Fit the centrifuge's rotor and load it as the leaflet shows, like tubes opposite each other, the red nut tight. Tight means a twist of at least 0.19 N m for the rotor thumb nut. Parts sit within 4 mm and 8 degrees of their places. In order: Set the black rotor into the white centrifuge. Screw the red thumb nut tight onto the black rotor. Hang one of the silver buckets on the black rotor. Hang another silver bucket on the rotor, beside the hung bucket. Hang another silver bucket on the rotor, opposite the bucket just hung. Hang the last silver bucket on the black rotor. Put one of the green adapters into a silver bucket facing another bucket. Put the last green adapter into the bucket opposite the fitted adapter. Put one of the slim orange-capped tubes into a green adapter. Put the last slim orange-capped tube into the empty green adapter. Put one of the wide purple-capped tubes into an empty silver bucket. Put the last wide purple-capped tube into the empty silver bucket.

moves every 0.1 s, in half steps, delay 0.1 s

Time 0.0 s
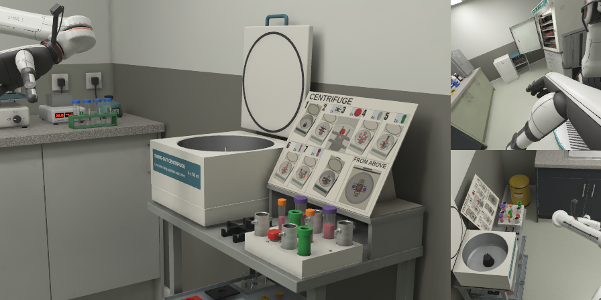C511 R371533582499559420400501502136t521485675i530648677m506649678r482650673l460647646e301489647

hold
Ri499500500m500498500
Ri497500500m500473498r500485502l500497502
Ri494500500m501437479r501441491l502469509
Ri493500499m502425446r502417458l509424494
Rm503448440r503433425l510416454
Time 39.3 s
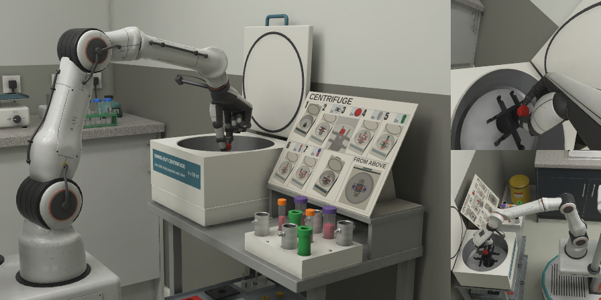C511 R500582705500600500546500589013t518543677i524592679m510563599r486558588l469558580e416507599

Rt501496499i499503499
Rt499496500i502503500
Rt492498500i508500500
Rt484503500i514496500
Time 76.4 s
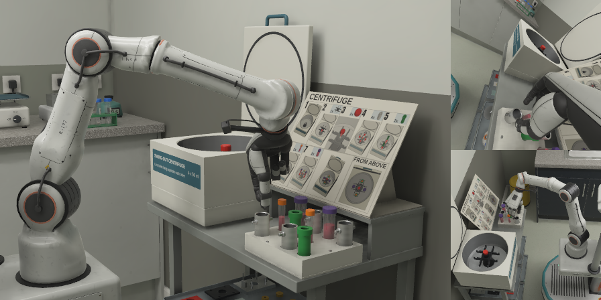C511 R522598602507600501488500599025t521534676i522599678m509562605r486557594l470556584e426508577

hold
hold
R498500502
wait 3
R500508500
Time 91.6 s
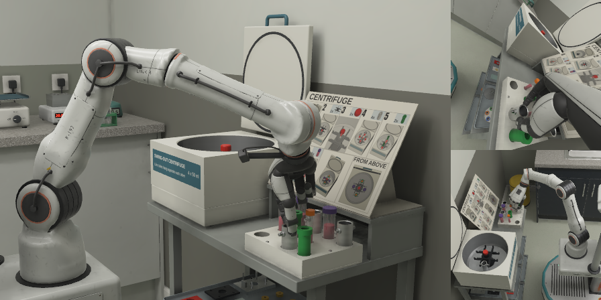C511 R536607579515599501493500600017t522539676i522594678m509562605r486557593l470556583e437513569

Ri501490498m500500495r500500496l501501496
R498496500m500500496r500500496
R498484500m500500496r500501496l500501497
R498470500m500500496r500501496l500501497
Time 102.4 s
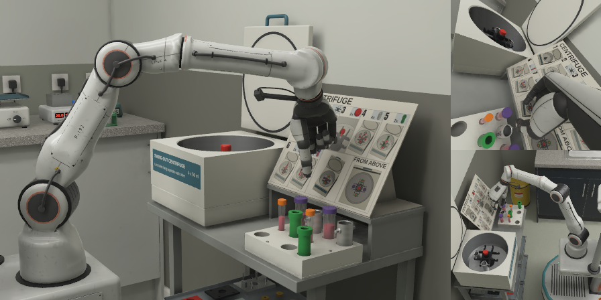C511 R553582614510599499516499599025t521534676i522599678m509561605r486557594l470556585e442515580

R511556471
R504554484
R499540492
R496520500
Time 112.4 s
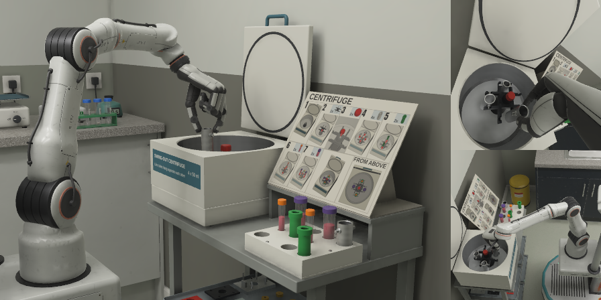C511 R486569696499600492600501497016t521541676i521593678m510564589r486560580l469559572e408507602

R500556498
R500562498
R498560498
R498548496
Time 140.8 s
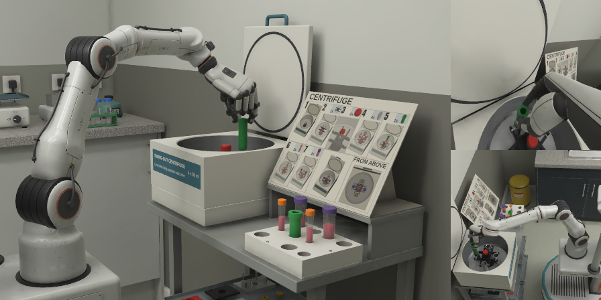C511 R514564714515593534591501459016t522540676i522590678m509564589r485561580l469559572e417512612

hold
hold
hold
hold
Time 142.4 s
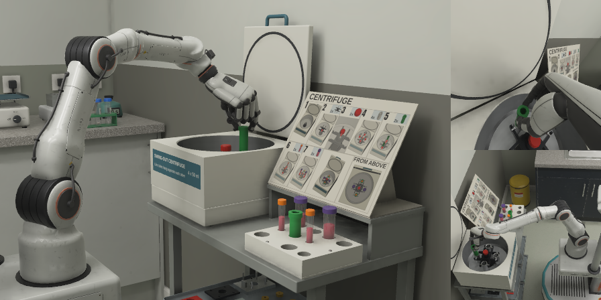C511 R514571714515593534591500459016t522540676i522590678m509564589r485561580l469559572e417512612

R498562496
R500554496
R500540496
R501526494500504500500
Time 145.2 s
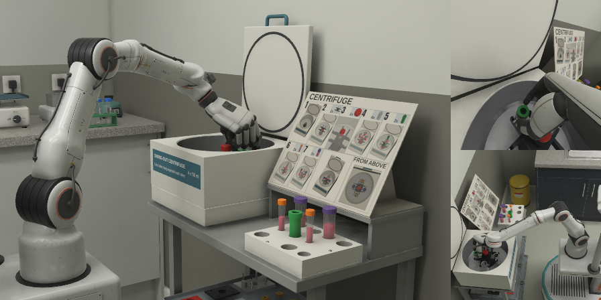C511 R515589713516593534590500457025t521534677i522599679m509561601r486557588l470556579e418513614

R501454492i499500499m500500502r500500503l500500502
R504438482r500500502l500501502
R510436459500496500500
R517446429500488500500r500500501l501501502
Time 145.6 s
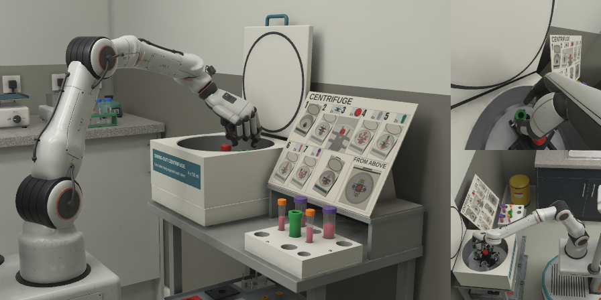C511 R515581712516593534590500457025t521534677i522599678m509561605r486557593l470555583e417512612

R523466408500484500500
R526480396500484500500
R525492394500484500500m500500501
R525494392500484500500
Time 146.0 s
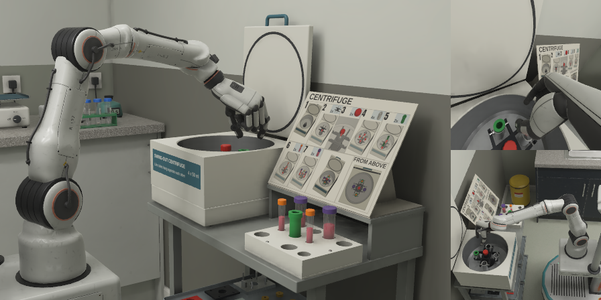C511 R520572692512593535595500468025t521534677i521599678m509561605r486557594l470556585e410505594

R525496392498486500500
R527498394498486500500
R527504394498484500500
R527508392498482500500
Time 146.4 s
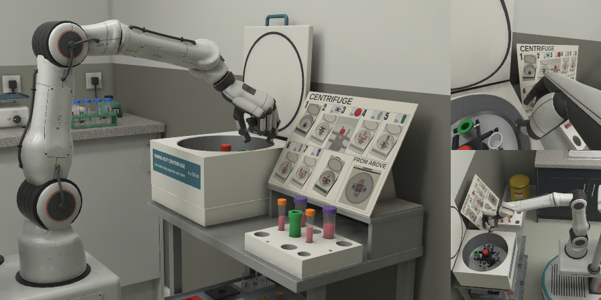C511 R525572672508593536598500478025t521534677i521600678m509561606r486557594l470556585e405504585

R527510394498482500500
R526512396498484500500
R524516396498484500500
R524518398498482500500
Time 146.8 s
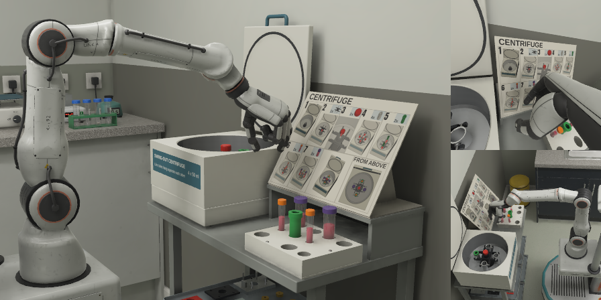C511 R530574648503593536600500492025t521534677i521600678m509561606r486557594l470556585e400503580

R526518398498482500500
R526518396498484500500
R524518398496484500500
R524518398496484500500
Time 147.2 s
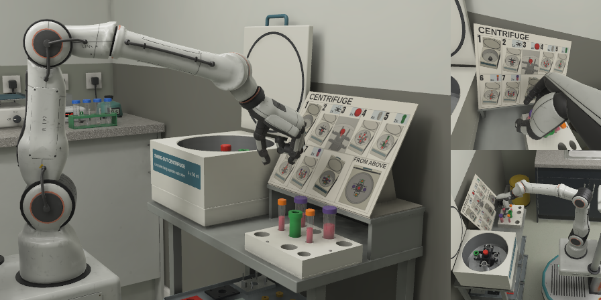C511 R536579626498593536600500505025t521534677i521600678m509561606r486557594l470556585e402503580

R526522402498482500500
R526526404498480500500
R520540424498486500500
R511554455
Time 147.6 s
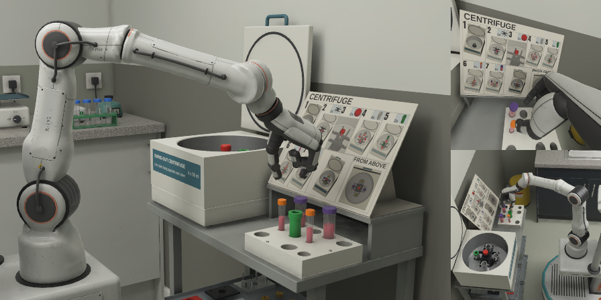C511 R541584604493594534598500518025t521534677i521600678m509561606r486557594l470556585e411504578

R504556478
R501542492498500500500
R498526500
R498512502
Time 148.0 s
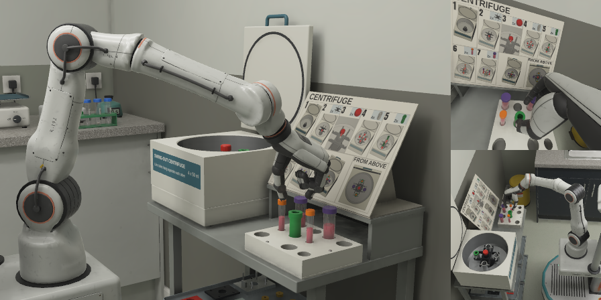C511 R543594597492594534598501521025t521534677i521600678m509561606r486557594l470556585e417505576

R498504500
hold
R498500500
hold
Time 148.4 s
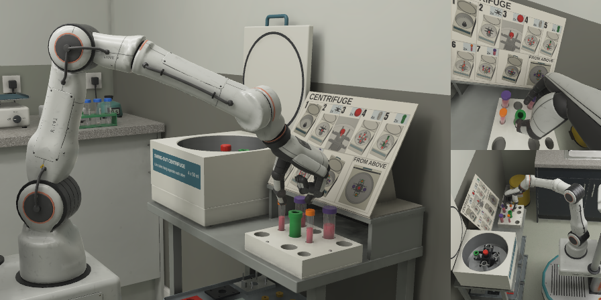C511 R543597597492594533598501521025t521534677i521600678m509561606r486557594l470556585e418505576

hold
hold
hold
hold
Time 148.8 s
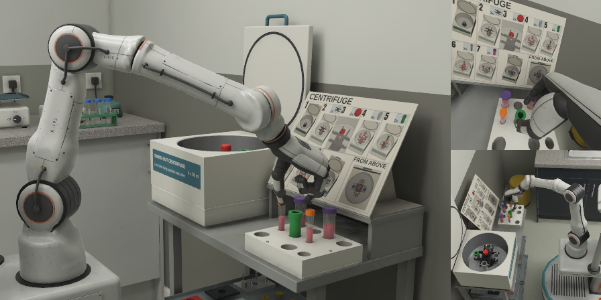C511 R543597597492594533598501521025t521534677i521600678m509561606r486557594l470556585e418505576

R498500504
hold
hold
hold
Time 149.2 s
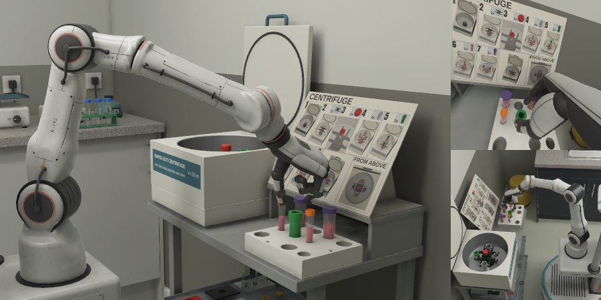C511 R542597598492594533598501521025t521534677i521600678m509561606r486557594l470556585e417505576

hold
hold
hold
hold
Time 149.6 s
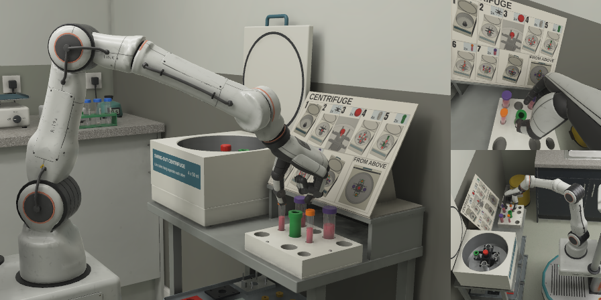C511 R542597597492594533598501521025t521534677i521600678m509561606r486557594l470556585e417505576

hold
hold
hold
R500508500500498500500
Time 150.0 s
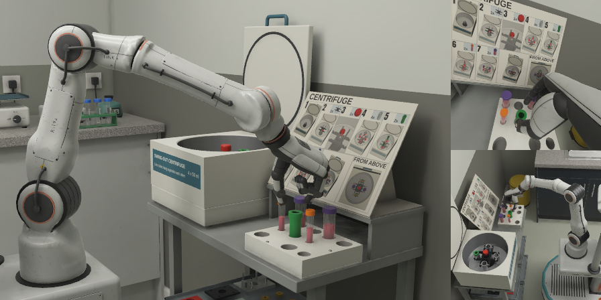C511 R542597597492594533598501521025t521534677i521600678m509561606r486557594l470556585e417505576

R502518500
R502528500
R500534500t500503500i500499500
R498532500t500505500i500497500
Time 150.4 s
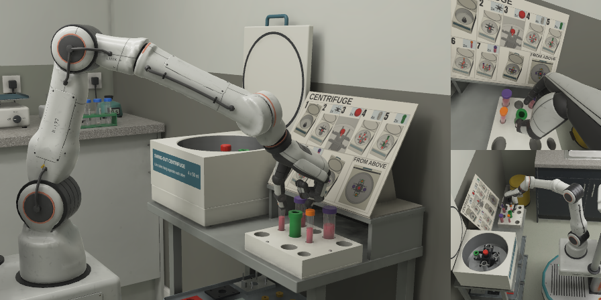C511 R543600597492594533598501522025t521534677i521600678m509561606r486557594l470556585e419506576

R498522500
Rt500504500i500496500
R498502500t500504500i500496500
hold
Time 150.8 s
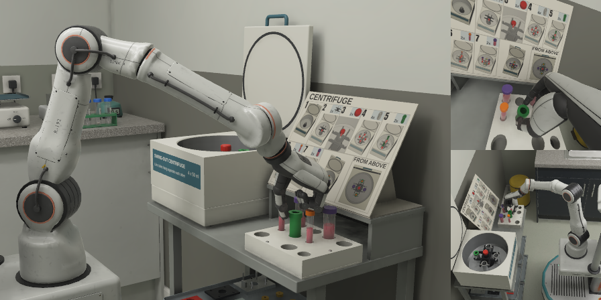C511 R543606598492594533598501522019t522539677i522597678m509561606r486557594l470556585e421506576

Rt500504500i500496500
Rt500499500
Rt500501500i500499500
Rt500506498i500495498m500500498r500501498l500500498
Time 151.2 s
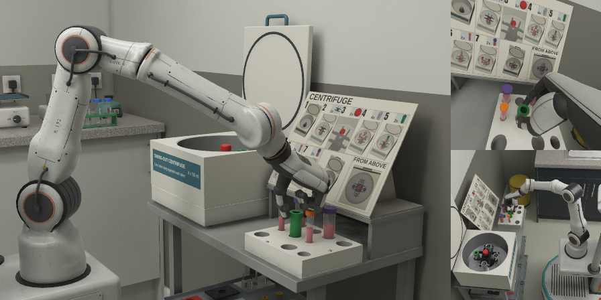C511 R543606597492594533598501522015t522541677i522594678m509561606r486557594l470556585e421506576

Rt501512497i501491498m500499495r500500496l500500496
Rt501512497i501490498r500500496l501500496
Ri501489497m500500495r500500496l501501496
Rt500511497m500500495r500500496l501501496
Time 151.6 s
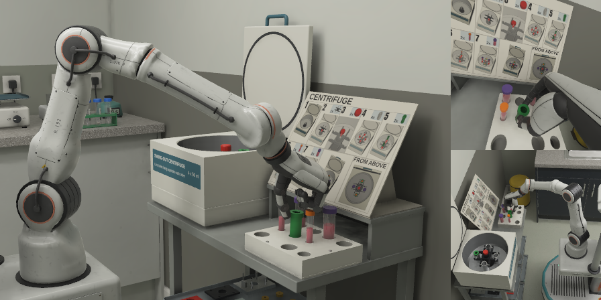C511 R543606598492594533598501522013t522543676i522593678m509561601r486557590l470556581e421506576

R498486500m500500495r500500496
R498470500m500500496r500501496l500501497
R498448500t501512497m500500496r500501496l500501497
R498430500m500500496r499501496l500501497
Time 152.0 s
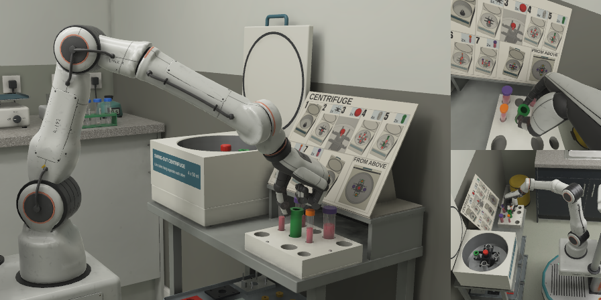C511 R543603598492594533598501522013t522543676i522593677m509561595r486557585l470557577e420506576

R498412504m500501496r499501497l500501497
R493398509
R483398524m500502498r500502498l500501498
R474406540
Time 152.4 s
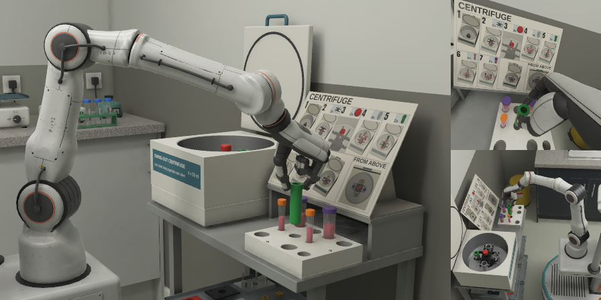C511 R542582599492594533598501521013t522543676i521593677m509562590r486558581l469559573e412504577

R462424561500500500500
R454440574500502500500m500501500r499502499
R450454581500504502500
R447462583
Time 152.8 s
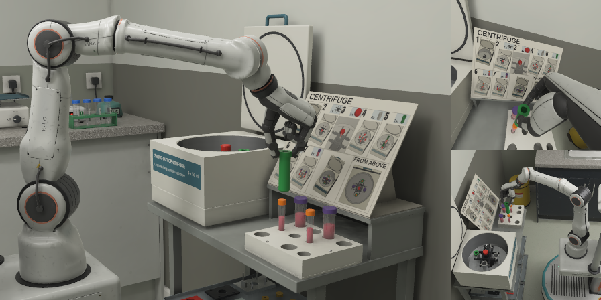C511 R535568611493594533598500520014t522543676i521593677m509563589r486560580l469559572e404503579

R447466585502502500500
R447464587502502500500
R447464585502504500500
R447466585
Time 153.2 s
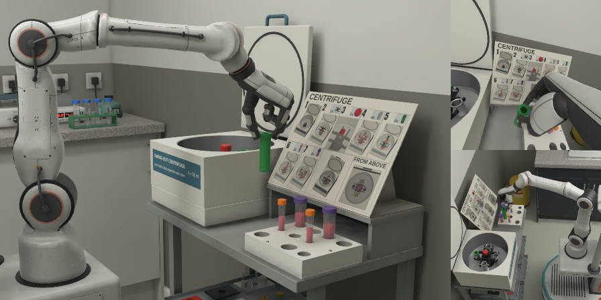C511 R524560630494594533598501517014t522543676i521593677m509564589r485561579l469560572e394503578

R447468585500502500500
R447470585500502502500
R445474589502504502500
R447480587
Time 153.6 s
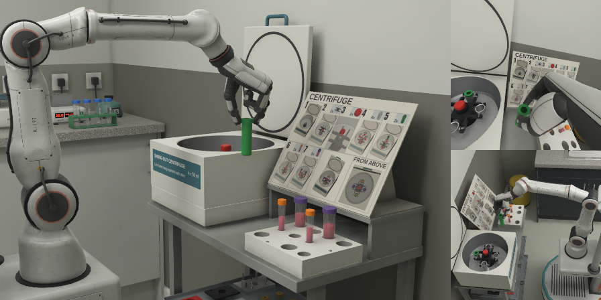C511 R511553651495594533599501514014t522543676i521593677m509564589r485561579l469560572e389503575

R447486591502502500500
R447494589502502500500
R447502589502504502500
R445504591
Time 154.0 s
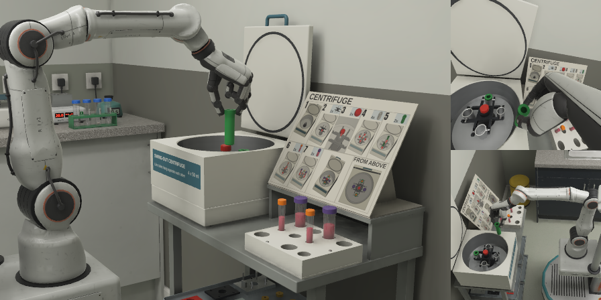C511 R502551669496594533599500512014t522543676i521593677m509564589r485561579l469560572e391503574

R447508589502502500500
R449514585502504500500
R461532566
R476546542
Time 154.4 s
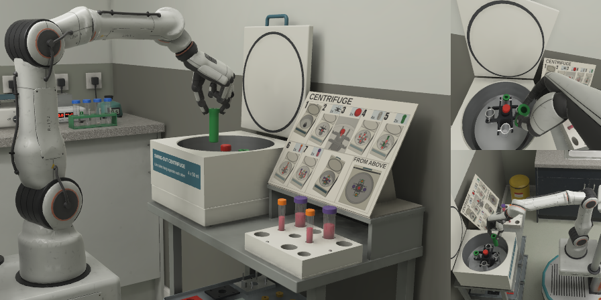C511 R489553691497594533600500508014t522543676i521593677m509564589r485561579l469560572e397503578

R488546519
R496534504
R500520496
R500510496
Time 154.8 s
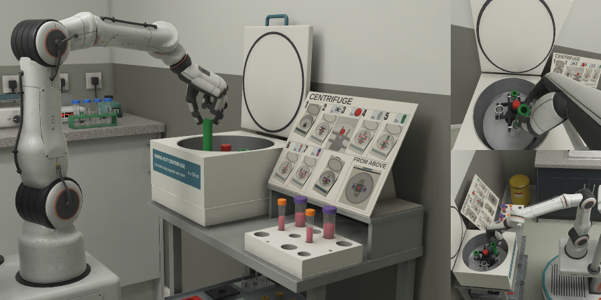C511 R486562695497594534600501508014t522543676i521593677m509564589r485561579l469560572e397503579

R500504498
hold
hold
hold
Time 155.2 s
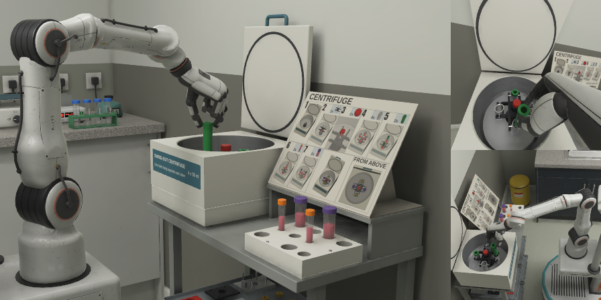C511 R486564695496594534600501509014t522543676i521593677m509564589r485561579l469560572e397503579

hold
hold
R500498496
Rt500511497
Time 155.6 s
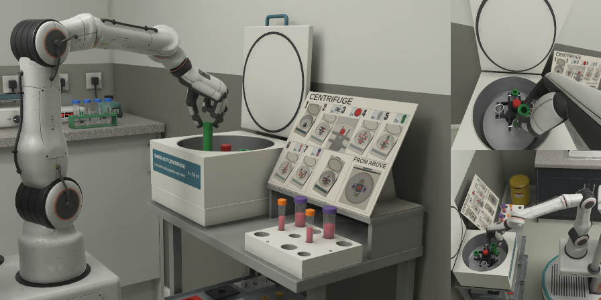C511 R487564695496594534600501509014t522543676i521593677m509564589r485561579l469560572e397503579

R500498496
hold
hold
hold
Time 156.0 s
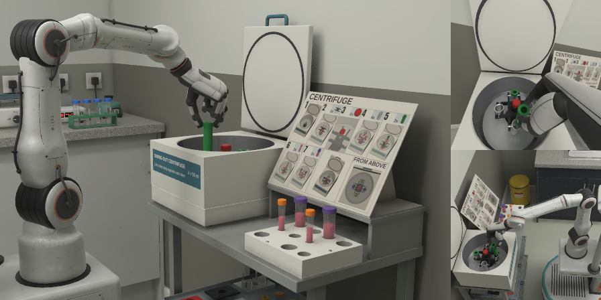C511 R487564695496594534600501509014t521543676i521593677m509564589r485561579l469560572e397503579

hold
hold
hold
hold
